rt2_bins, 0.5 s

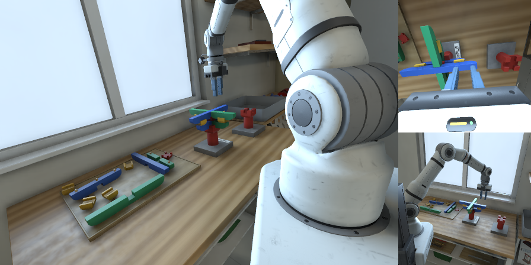R 379 -502 240, 1 -1 -100, -40 -92 0, 25. Base. Camera 150 319 371, 36 -87 -35, -93 -35 -11

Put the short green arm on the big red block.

0 187 203 111 128 128 128 196 128 128 128
